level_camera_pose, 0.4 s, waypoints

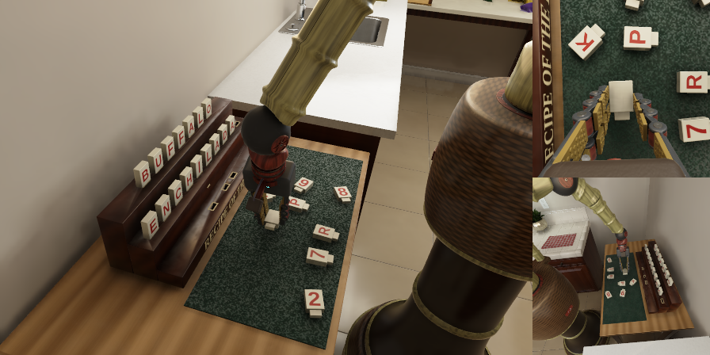R 45 590 655, 10 95 31, 96 -1 -29, 33. Camera 645, 3 60 80, 100 -5 0
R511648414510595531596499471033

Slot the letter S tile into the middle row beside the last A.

R510643416528596492593471479025
